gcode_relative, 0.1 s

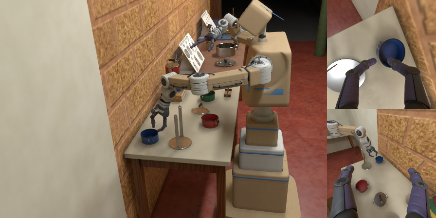R 385 -161 1166, 51 77 -39, 83 -56 -3, 126, tips 0 -74 146, 0 74 147. L 576 287 843, 36 5 -93, 84 -45 30, 24, tips 0 21 146, 0 -20 146. Base. Camera 67 1774 1722, 26 -86 -44, -96 -25 -9

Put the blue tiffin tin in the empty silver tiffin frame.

T2 G91 G1 X1.1 Y1.5 Z-1.5 A0.0 B0.1 C0.9 S24.6
